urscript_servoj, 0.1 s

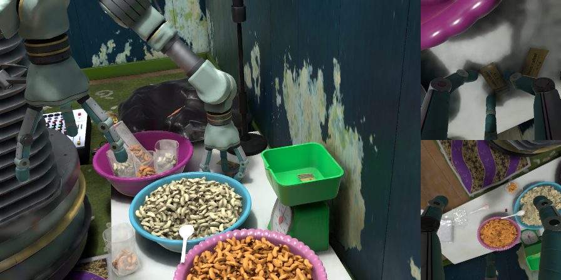R joints 51 -3 -67 80 92 -128 26, 444 84 428, 0 0 -100, 0 100 0, 142, tips 0 -82 147, 71 41 147, -71 41 147. L joints 17 35 -30 25 76 -50 -59, 307 537 118, 1 2 -100, -73 69 0, 49, tips 0 33 147, 28 -16 147, -28 -16 147. Torso joints 19. Camera 1097 -217 777, -66 60 -46, 70 71 -8
servoj([0.8831, -0.0561, -1.1764, 1.3993, 1.5996, -2.2418, 0.4539]) # right
rq_move(0) # right
set_thumb([0.000, -0.082, 0.147]) # right
set_index([0.071, 0.041, 0.147]) # right
set_middle([-0.071, 0.041, 0.147]) # right
servoj([0.2996, 0.6196, -0.5241, 0.4427, 1.3236, -0.8774, -1.0384]) # left
rq_move(166) # left
set_thumb([0.000, 0.033, 0.147]) # left
set_index([0.028, -0.016, 0.147]) # left
set_middle([-0.028, -0.016, 0.147]) # left
set_torso([0.019])

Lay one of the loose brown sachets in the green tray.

servoj([0.3110, 0.6095, -0.5229, 0.4120, 1.3241, -0.8660, -1.0613]) # left
set_index([0.029, -0.017, 0.147]) # left
